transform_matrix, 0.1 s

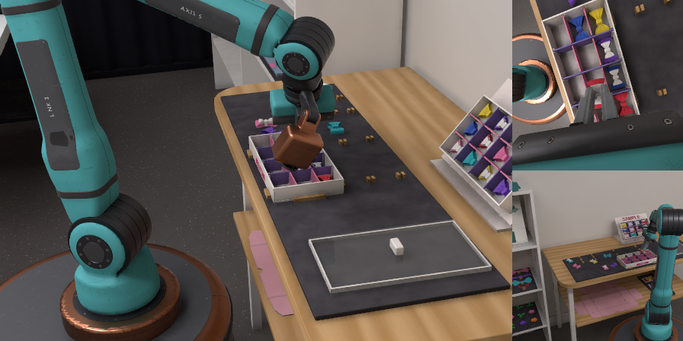R 458 47 89, -12 34 -93, 95 32 0, 12. Camera 676 -1183 658, -22 87 -45, 97 22 -5
matrix: -0.297 0.948 -0.115 0.458 0.883 0.319 0.345 0.047 0.363 0.001 -0.932 0.089; gripper: 0.012

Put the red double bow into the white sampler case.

matrix: -0.363 0.920 -0.147 0.428 0.854 0.392 0.341 0.107 0.372 -0.002 -0.928 0.082; gripper: 0.010
